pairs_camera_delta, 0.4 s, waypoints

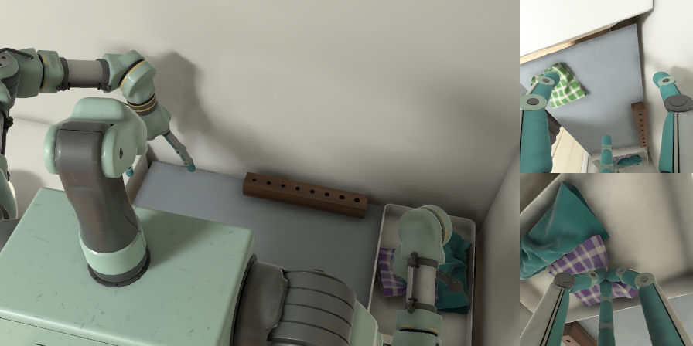R 320 237 1320, 9 57 82, -95 28 -9, 1, tips 0 -10 143, 8 3 143, -7 3 142. L -221 -39 1406, 13 66 74, 2 -74 67, 142, tips 0 81 147, 70 -40 146, -70 -40 147. Camera 1205, 0 -65 -76

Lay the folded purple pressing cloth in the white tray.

R: position x=-10 y=+29 z=-12 rotation rx=-3.1 ry=-0.5 rz=+0.6 grip=+12 thumb thumb_x=+0 thumb_y=+19 thumb_z=-12 index index_x=-24 index_y=-11 index_z=-18 middle middle_x=+22 middle_y=-13 middle_z=-18 | L: position x=+0 y=-1 z=+0 rotation rx=+0.2 ry=+0.0 rz=+0.2 index index_x=+0 index_y=+0 index_z=+0 middle middle_x=+0 middle_y=+0 middle_z=+0
